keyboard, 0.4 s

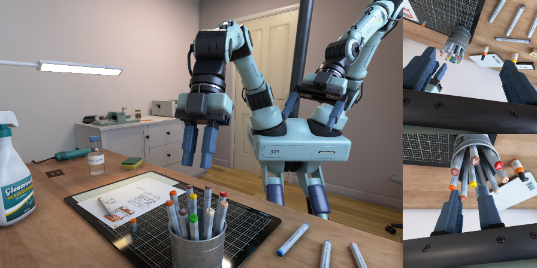R -9 122 389, -14 93 -33, 92 0 -40, 26. L 256 65 540, -54 75 -38, 74 21 -64, 94. Camera 1008, 0 18 98, 100 0 0

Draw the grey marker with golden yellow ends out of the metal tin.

R> a3 f39 s19
